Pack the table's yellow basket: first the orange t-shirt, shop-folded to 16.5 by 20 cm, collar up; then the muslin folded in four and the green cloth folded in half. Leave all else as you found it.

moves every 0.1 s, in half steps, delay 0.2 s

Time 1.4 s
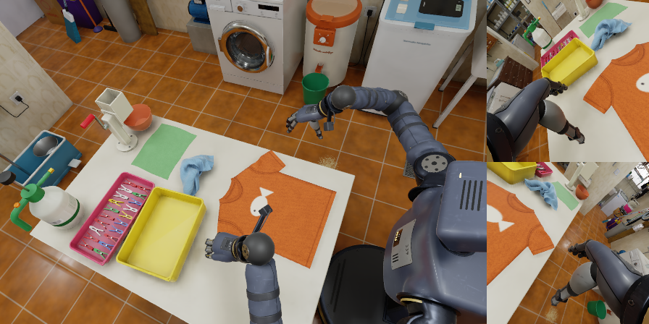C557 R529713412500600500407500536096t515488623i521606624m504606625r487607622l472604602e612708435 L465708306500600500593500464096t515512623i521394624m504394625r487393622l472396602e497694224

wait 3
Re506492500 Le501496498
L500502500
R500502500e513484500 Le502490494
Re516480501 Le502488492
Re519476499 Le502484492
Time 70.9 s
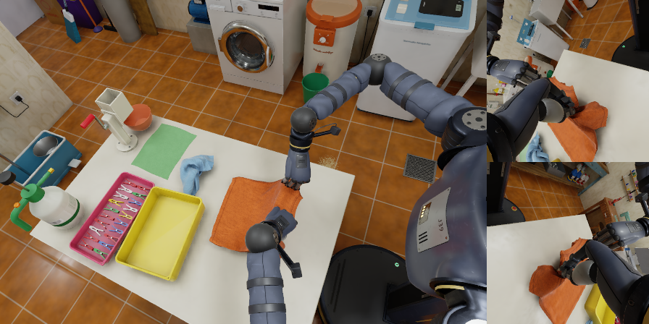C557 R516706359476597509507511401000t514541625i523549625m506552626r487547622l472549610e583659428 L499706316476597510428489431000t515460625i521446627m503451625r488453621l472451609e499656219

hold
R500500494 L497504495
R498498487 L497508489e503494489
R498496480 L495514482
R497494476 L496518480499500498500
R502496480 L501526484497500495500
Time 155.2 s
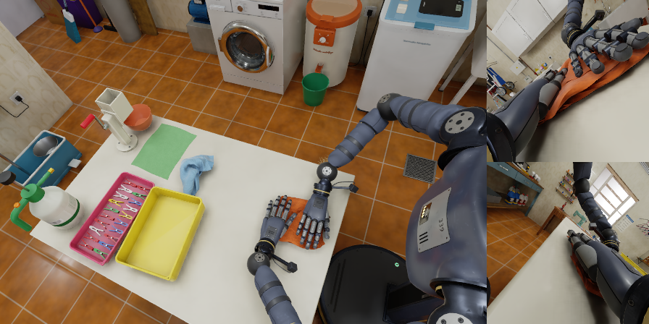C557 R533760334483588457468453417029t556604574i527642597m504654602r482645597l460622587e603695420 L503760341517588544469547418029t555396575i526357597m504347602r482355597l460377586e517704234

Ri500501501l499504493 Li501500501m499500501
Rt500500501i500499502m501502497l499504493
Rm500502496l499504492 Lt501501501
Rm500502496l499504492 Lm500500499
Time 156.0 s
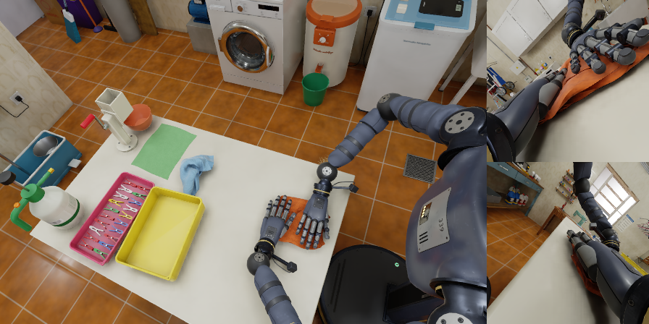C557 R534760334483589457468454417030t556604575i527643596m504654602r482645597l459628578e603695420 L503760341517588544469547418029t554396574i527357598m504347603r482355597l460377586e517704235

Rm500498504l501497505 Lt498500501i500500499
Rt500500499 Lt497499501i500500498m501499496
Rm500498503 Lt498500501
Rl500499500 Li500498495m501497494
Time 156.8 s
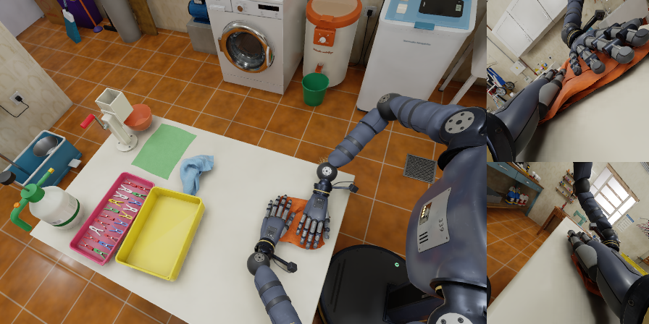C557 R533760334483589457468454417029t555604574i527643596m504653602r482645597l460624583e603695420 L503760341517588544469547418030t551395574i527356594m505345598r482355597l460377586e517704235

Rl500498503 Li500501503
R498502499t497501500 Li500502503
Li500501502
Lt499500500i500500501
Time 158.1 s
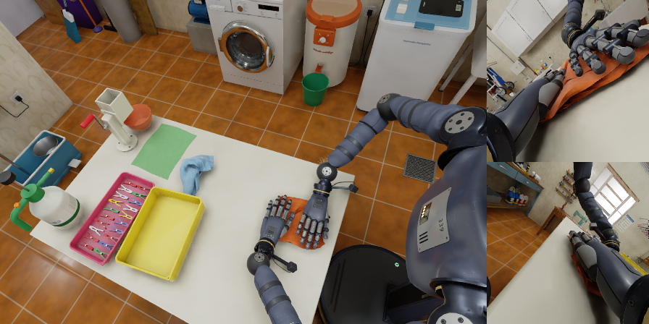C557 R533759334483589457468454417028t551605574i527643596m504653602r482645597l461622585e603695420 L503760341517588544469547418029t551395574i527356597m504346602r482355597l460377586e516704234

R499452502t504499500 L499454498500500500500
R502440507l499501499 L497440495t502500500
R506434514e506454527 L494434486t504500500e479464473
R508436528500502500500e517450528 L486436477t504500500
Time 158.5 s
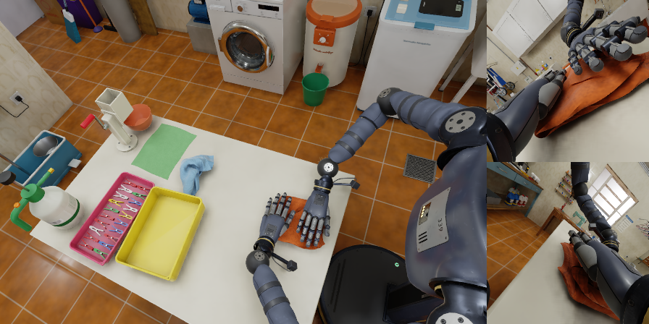C557 R534750335483589457468454417029t555604574i527643596m504653602r482645597l461622586e603689424 L502751340517588544468547418029t551396575i527356597m504346602r482355597l460377586e514700231

R511444539501504498500 L481444467498498499500
R514458550503506497500 L479456460496492501500
R516468559506510495500 L477466458492488500500t502500500
R514474565506514494500 L478472456490486499500
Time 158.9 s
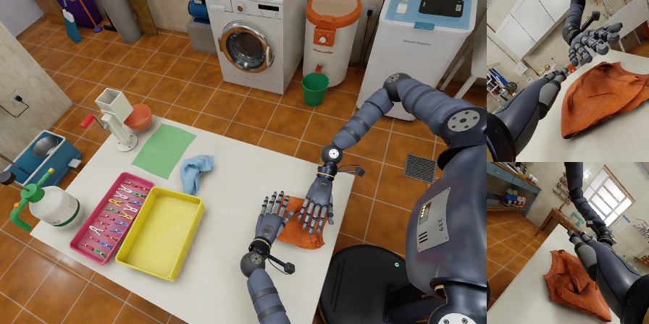C557 R536738343483589458465455418029t556604574i527643596m504653602r482645597l460623585e608679429 L499739334516589543470545416030t555396575i527356597m504346602r482355597l460377586e511692223

R511476566507518492500 L476476455490484499500
R503476559509522490500 L475476457485480500500
R494474553512524489500 L477474460483476501500t499499500
R485474543512526487500 L479472465482474499500e490440465
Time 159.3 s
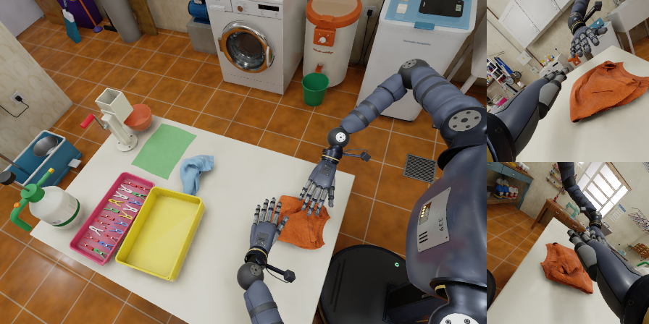C557 R538732357483592466452462421029t556604574i527643596m504653602r482645597l460623585e618669433 L493733324511592536482538409030t557397574i527356597m504346602r482355597l460377586e510684214

R474476536514528488500e491460508 L483474468482472499500
R465476531514528488500e481466507 L483476474481472501500t501500500
R462478530512528487500e476476503 L486480477482472499500t499500500
R458480527512528487500 L489482482482472499500t499500500
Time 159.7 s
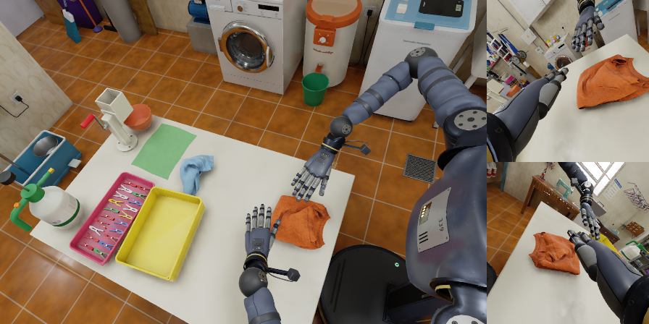C557 R533727366486597478434475429029t556604574i527643596m504653602r482645597l460623585e617661435 L489728317504597525501525403030t556396574i527356597m504346602r482355597l460377586e508673207

R454482528512528487500 L490482484482472499500t499500500
R451486525514528488500 L491484489482472499500t499499500
R449488524514528488500 L492488491481472501500t498499500
R452488521512526489500 L495490496483474501500t499500500
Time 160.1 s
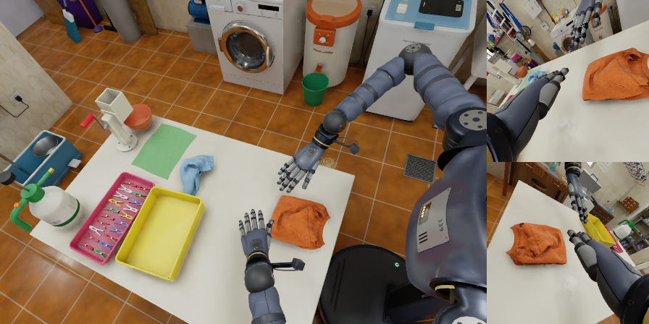C557 R524723372492599490419488443029t556604574i527643596m504653602r482645597l460623585e610659435 L486724313501599512521512403030t556396574i527356597m504347602r482355597l460377586e507667206

R457490516509524490500 L496490499485478500500
R467494513509518492500 L496494499490482499500t501500500
R477496508507512496500 L500496500492488500500
R486496504504506499500 L500498500496494501500
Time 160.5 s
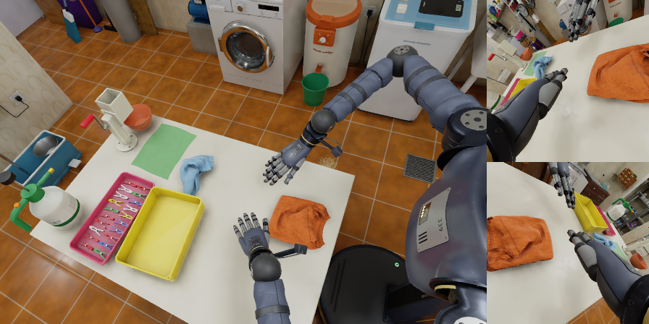C557 R515722376499600498410499457029t556604574i527643596m504653602r482645597l460623585e601659434 L485722312500600502537502407030t555396574i527356597m504347602r482355597l460377586e505666209

L500498500
Lt501500500
R502500499500500500500
hold
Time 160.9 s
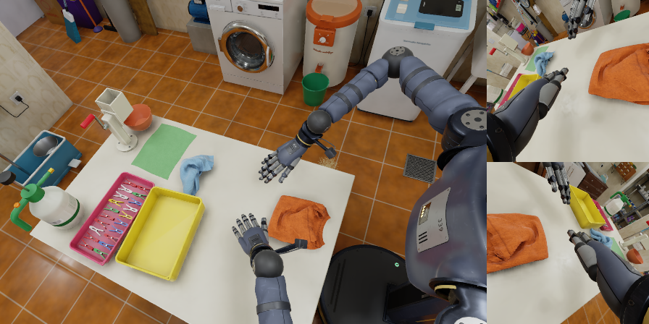C557 R513721377500600500408500460029t556604574i527643596m504653602r482645597l460623585e599659433 L485722312500600500540500408030t556396574i527356597m504347602r482355597l460377586e505666210

Ll500499499
Lt506504502i499503503m501501501
R500500500 Lt521527517i498513514m500510510r501504505l500500499
Lt517557536i496526522m500523518r502515514l503505505
Lt488582546i496528520m500536519r504522517l506508509
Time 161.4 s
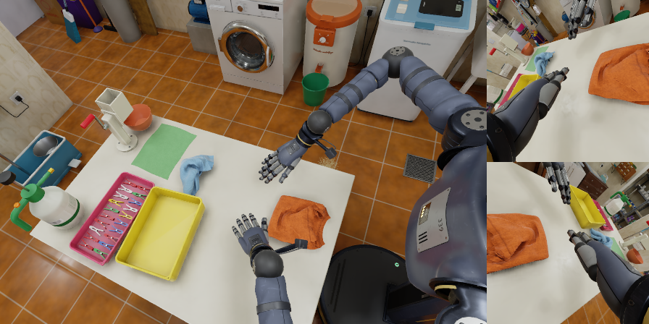C557 R514721377500600500408500460029t556604574i527643596m504653602r482645597l460623585e600659433 L485722312500600500540500408031t560398575i526358599m504347602r482355597l460376585e505666210

Lt443591534i497520512m500535513r504525517l509514514
Lt447560517i498513506m500524506r503523511l509515513
Lt461534501r501516507l505510508
Lt484513497r501509503l503505504
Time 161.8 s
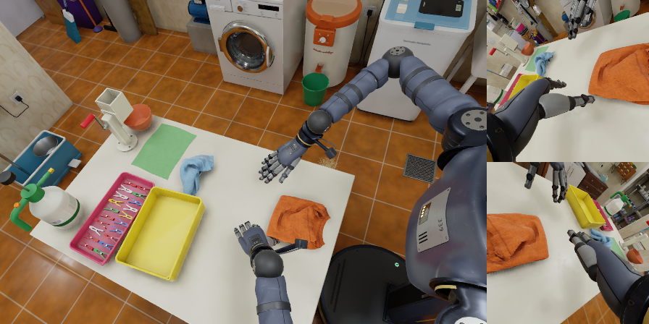C557 R513721377500600500408500460029t556604574i527643596m504653602r482645597l460623585e600659433 L485722312500600500540500408087t542491626i522391623m504387624r487380617l468387596e505666210

hold
Rt507495502i499497504m500499501
Rt522473517i498492510m500490510r501496504l501499501 Lr500501500
Rt518444535i496477521m500475518r503485513l503497505
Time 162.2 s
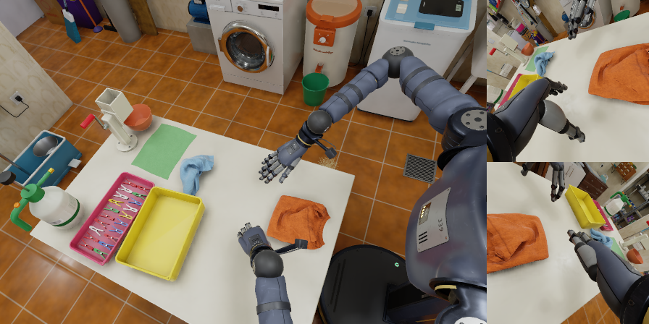C557 R513721377500600500408500460029t556604574i527643596m504653602r482645597l460623585e600659433 L485722311500600500540500408096t516511623i521394624m504393625r488392622l472395602e505666210

Rt489418546i496468523m500466520r504476518l507490511
Rt444409535i497475516m500470513r504469518l510482516
Rt447436517i498484508m500480507l508488511
Rt461466501m500487502r501486506l504494505
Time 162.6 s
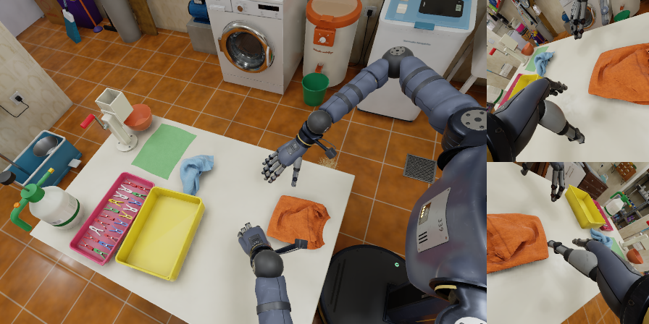C557 R513721377500600500408500460066t567539616i522616620m504624622r485626613l465617592e599659433 L485722311500600500540500408096t515512623i521394624m504393625r488393622l472395602e505666210

Rt486487497l502497502
Rt492501499i500497501m500494499r500495501l501496502 Lt500494501i500502501m500503500r500502500l500502501
R497500497499502498500t496512501i500489502m500488500r500488500l502490505 L501500504498498499500t500485501i500511501m500511500r500511500l500508504
R495502494t498513500i500486501m500488500r500488500l501491505 L502500509499498498500t500485501i500511501m500512500r500512500l500508504
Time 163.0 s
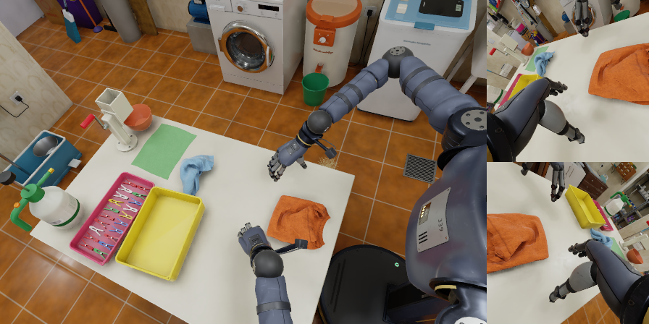C557 R513721377500600500408500460096t518490624i521606624m504607625r487607621l471605601e600659433 L485722312500600500540500408096t515512623i521394624m504393625r488393622l472395602e505666210

R491502489499502498500t499512500i500487500m500488500r500488500l501493504 L504502514499498496500t500487500i500512500m500512500r500512500l500506503
R488504486499504496500t500510500i500490500m500488500r500488500l501489504 L505502518497496495500t500488500i500511500m500512500r500512500l500505503
R485504481498506493500t500512500i500489500m500488500r500488500 L506502523495494494500t500487500i500512500m500512500r500512500l500512503
R484506478498506491500t500511500i500488500m500488500r500488500l500490502e464500489 L505504526496494493500t500486500i500512500m500512500r500512500l500519503
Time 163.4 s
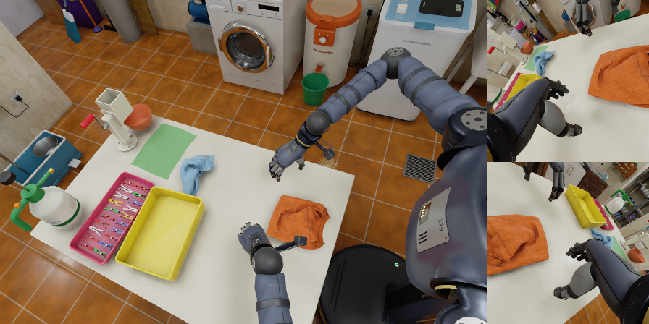C557 R512722375502600499408501461072t515505624i521590625m504593625r487593622l472595607e596660432 L486722314502600499541498409072t515495624i521408625m504407625r488407622l472404606e503666213

R482508478498506491500t500510500i500489500m500488500r500488500l500487500e464498489 L506506529496494493500t500488500i500511500m500512500r500512500l500511501
R482508478498506491500t500509500i500488500m499488500r500488500 L506506529496494493500i500512500m500512500r500512500l500506499
R484510476497506491500t500508500i500495500m499495500r500495500l500490499 L505508526498494493500t500500499i500502500m500501500r500505500l500503499
R484510476496506493500t500502500i500495500m500495500r500495500l500496500 L506508527498494493500t501489498i500507499m500503500r500505500l500507500
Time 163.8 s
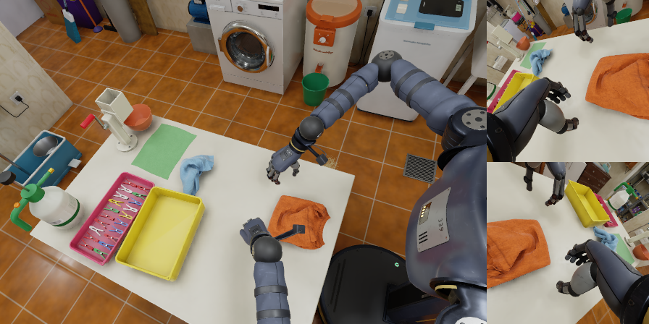C557 R509723371508600498406507465044t515517625i521577626m504577625r487577622l473579610e588660430 L487723319507600496545493411041t515479624i521423626m504423625r488423622l472421610e501667221

R484512478498506493500i500499500m500499500l500497500 L507510525497494491500t500501500i500501500l500503500
R486512479498506491500t500503499i500495499m500497499 L506510527497494491500t500490498i500508499m500506499l500503500
R486514479497506491500t500502500i500499500m500498500 L505514525496492493500t499503501i500501500m500502500l500501500
R486514479497506491500t500504499i500497499m500499500 L503516524496492493500t500496500i500503500m500501500l500502500
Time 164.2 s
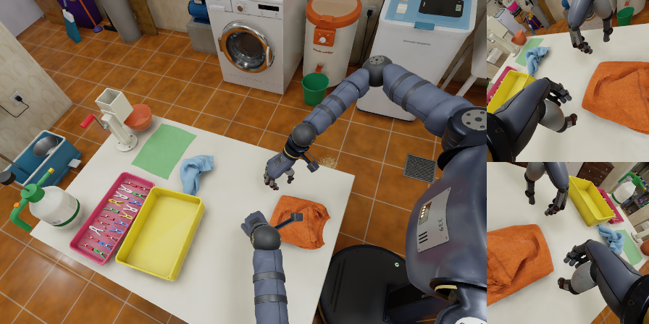C557 R505725366514599495406512470035t515521625i521571626m504572625r487571622l473573609e581662427 L489725325514599494549488413031t516474624i521429625m504427625r488429622l472426610e499669227

R487516479498506491500t501508498i500496499m500498499 L503516524496494493500t500505501i500498500m500501500e493500531
R487518481498506493500t500499500i500501500m500500501 L504518522496494493500i500499500
R490522484497506495500t500497501m500500501 L504522516497494495500m500501500
R493524488m500501501 L505526512
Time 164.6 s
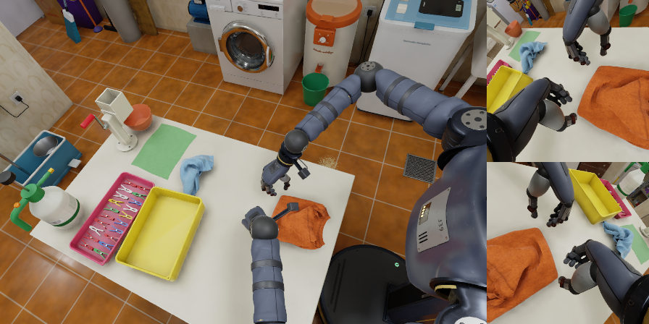C557 R503729361521597492405518474025t516528623i521566624m504569625r487571622l473572609e575664423 L490729330520598492552482417028t515474624i521431625m504429625r488430622l472427610e498670234

R496526493501502498500 L504526507501500498500
R499528496 L503528505
R501528498 L501530502
R501528498 L502528501
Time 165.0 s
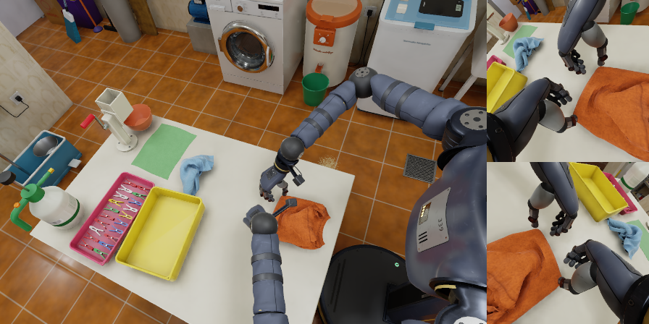C557 R501734359523597491405520476031t515523624i521570625m504570626r487571622l473572609e573667421 L491734333523597491553480418031t515476624i521431625m504430625r488430622l472428610e498673237

R501526498e495508494 L502526501
R501524496e497504497 L502524501
R501518498 L502518501
R502512499 L502512499
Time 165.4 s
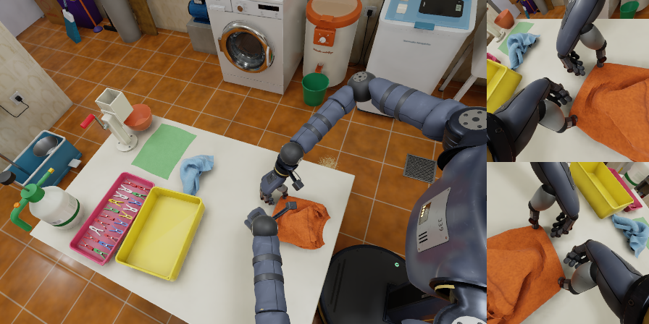C557 R501740359523597491405520476031t515523625i521570625m504570626r487571622l473572609e572669420 L491740333523597491553480418031t515476624i521431625m504430625r488430622l472428610e499676237

R502506501 L502506501
hold
L500500500
hold
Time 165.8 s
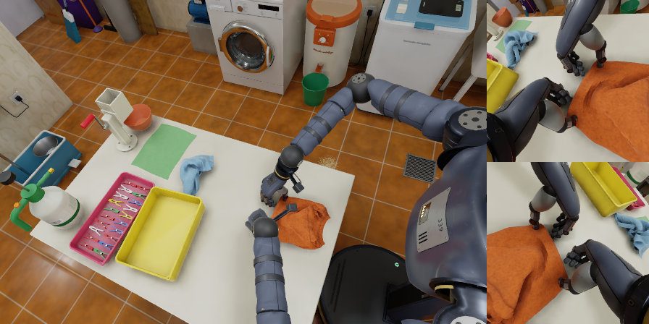C557 R501743358523597491405520476031t515523625i521570625m504570626r487571622l473572609e572670420 L491742333523597491553480418031t515476624i521431625m504430625r488430622l472428610e499677238

Rt500503500i500498500m500497500r500497500l500498500 Lt500498500i500501500m500502500r500503500l500502500
R502502501t500506500i500496500m500494500r500495500l500495500 L502502499t500496500i500504500m500504500r500505500l500505500
R504502501i500496500r500495500 L503504497m500505500r500505500
R506502500t500505500i500495500m500494500r500495500l500495500 L504502495t500496500i500504500m500505500r500505500l500505500
R506502500t500505500i500495500m500494500r500495500l500495500 L504502495t500497500i500504500m500505500r500505500l500506500
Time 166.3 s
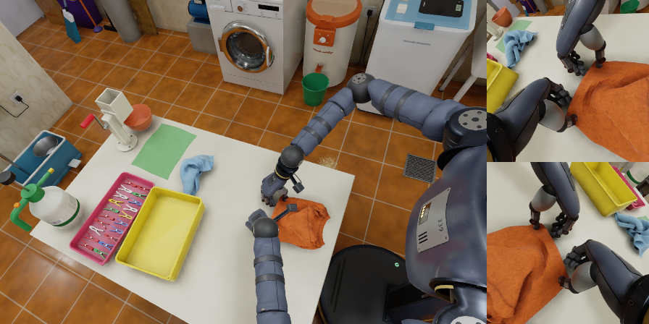C557 R502743359523597491405520476023t515527625i521566625m504565626r487566622l473568609e573670420 L491743333523597491553480418025t515474624i521434625m504433625r488434622l472432610e499677237

R508504500t500505500i500495500m500494500r500495500l500495500 L506502494t500497500m500505500r500505500l500506500
R508504500t500505500i500495500m500494500r500495500l500495500 L506502494t500497500i500504500m500505500r500505500l501506500
R508504500t500505500i500495500m500494500r500495500l500495500 L504502495t500496500i500504500m500505500r500505500l501506500
R506504502t500505500i500495500m500494500r500495500l500495500 L504502495i500504500m500505500r500505500l500506500
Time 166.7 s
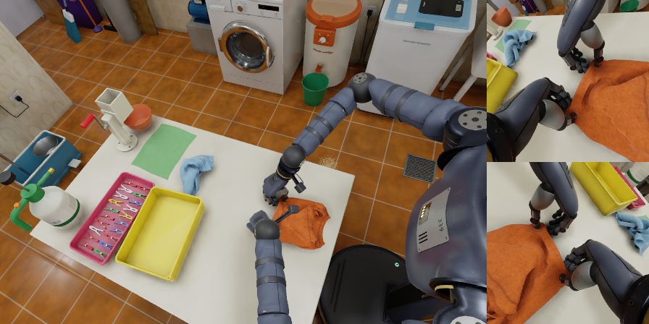C557 R503743359523597491405520476012t515533625i521561625m504558626r487560622l472563609e574670420 L493743331523597491553480418017t515470624i521437625m504439625r488440622l472438610e500678236

R506504502t500506500i500494500m500494500r500495500l500495500 L504502495t499496500i500505500m500505500r500505500l500506500
R508502502t500506499i500493499m500493499r500495500l500495500 L504502495t499496500i500505500m500505500r500505500l500506500
R506504502t500507499i500492499m500493499r500495500l500495500 L504502495t499495500i500506500m500505500r500506500l500506499
Rt500505500i500492499r500494500l500495500 Lt500495500i500507500m500506500r500506500l500505499
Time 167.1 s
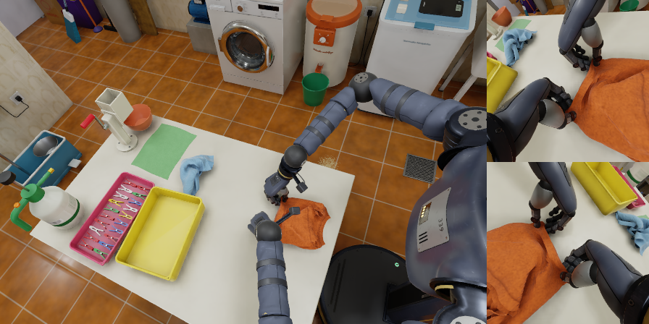C557 R504743359523597491405520476003t515537625i521557626m504552627r487554622l472556609e575670421 L493743330523597491553480418009t515467624i521440626m504444626r488446622l472446610e500678235

Rt500507498i499494498m501496498r500494500l500494500 L501504498t499494500i500508499m500506499r500505500
Rt501523492i498486495m501491496 Lt499494500i500509499m500507499
Rt503535484i498479491m502488494 Li500509498
Rt504540480i498478490m501486493l501499500 Lt500486496i499510497m500505498
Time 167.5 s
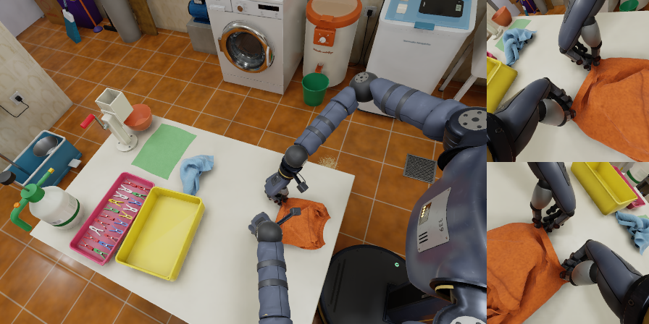C557 R505743359523597491405520476000t516537626i521554626m504551627r487547622l472550609e575670421 L494743330523597492553480418003t516464626i521445627m504449627r488452622l472451609e500678235

Ri499479490 Lt502472489i498518493m501509495
Rm497486492 Lt504461480i497523489m501513493
hold
hold
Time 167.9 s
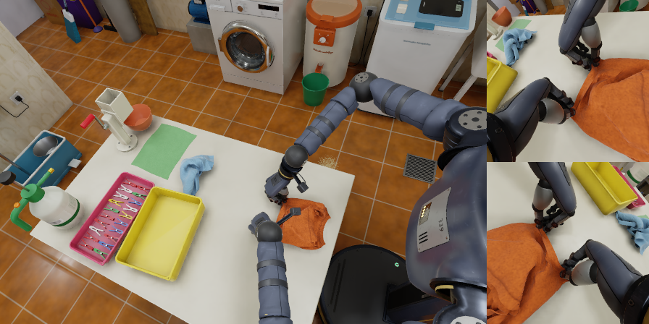C557 R505743359523597491405520476000t517539625i522554627m507551628r487547622l473549609e575670421 L494743330523597492553480418000t517459625i523448626m505451626r488453622l472451609e500678235

hold
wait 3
R501498502 L500498500
R503490503 L502490499
R504478501500498500500 L504478499498498501500
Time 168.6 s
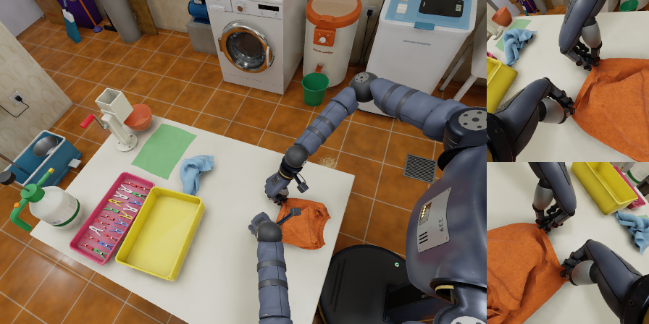C557 R505743359523597491405520476000t516539625i522554627m502550627r487547622l473549609e575670421 L494743330523597491553480418000t517459624i522447626m506451627r488453622l472451609e500678235

R507468498 L505468497
R509460497 L509460497
R511456497501500502500 L510456495
R512454495 L510454495
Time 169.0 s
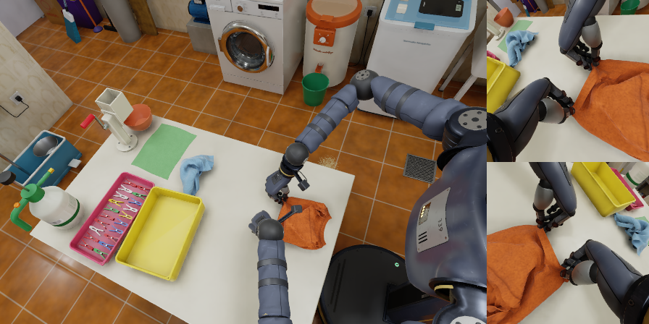C557 R506738359523597491405520475000t516539625i522554627m502550627r487547622l473549609e576668422 L495738330522597491554480418000t516459624i522447626m506451627r488453622l472451609e499675234

R512454493501500502500 L512454493501500502500
R512454493 L515456492
R514454494501500502500e506474508 L515456492501502502500
R514454494 L512454493501500502500
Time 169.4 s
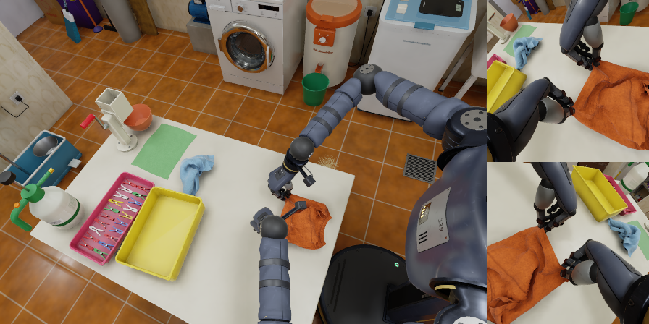C557 R508728357521597492405518475000t516540625i522554627m502549627r487547622l473549609e578664424 L497728329521597491554481418000t516459624i522447626m506451627r488453622l472451609e498671231

R512454493501500502500 L511454493501500504500
R512454493503500505500 L513456491501500504500e495474494
R512454493502500507500 L513454491502500507500
R511454491504498507500 L511454491503500509500
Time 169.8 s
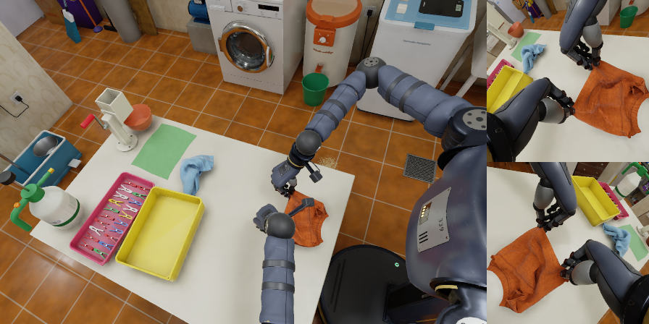C557 R511718356519598493404516476000t516540625i522554627m502549627r487547622l473549609e579659426 L500719327519598492554483418000t516458624i522447626m506451627r488453622l472451609e498666229

R511454491504498507500 L511454491503500509500
R509454492503500509500 L509454492503500509500
R506454494503500511500 L504454493503500509500
R502452494505500512500e498474499 L502452494503500509500
